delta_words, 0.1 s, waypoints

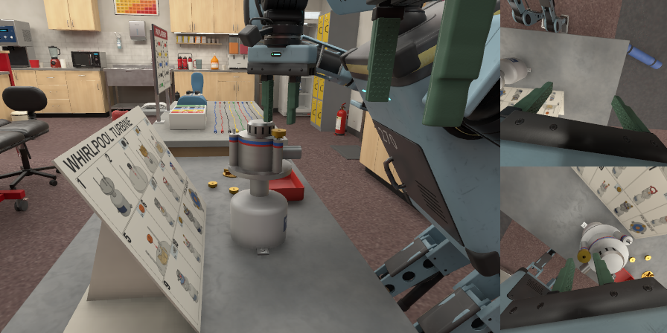R 55 101 583, 0 100 0, -88 1 48, 35. L 123 27 260, 0 100 0, -4 0 -100, 110. Base. Camera 375, 0 32 95, 100 -1 0

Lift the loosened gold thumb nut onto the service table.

R right 0 cw 52 L right 1 B500501500
